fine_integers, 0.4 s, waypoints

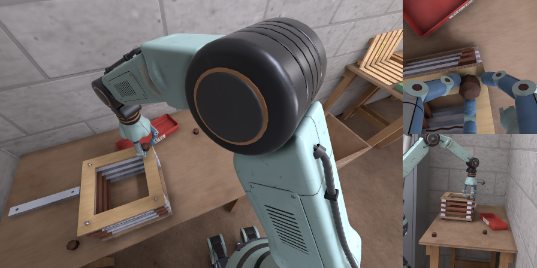R 405 324 186, 0 1 -100, -56 -83 -1, 34, tips 0 -23 147, 23 13 147, -23 13 147. Base. Head -13 53. Camera 47 194 681, 59 -13 -80, -22 -98 0
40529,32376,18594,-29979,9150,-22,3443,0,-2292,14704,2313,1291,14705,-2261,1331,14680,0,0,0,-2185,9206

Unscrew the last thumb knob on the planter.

40515,32416,18501,-30089,8756,-32,1191,0,-1485,14403,1474,853,14404,-1524,880,14380,-7,-14,0,-2187,9203
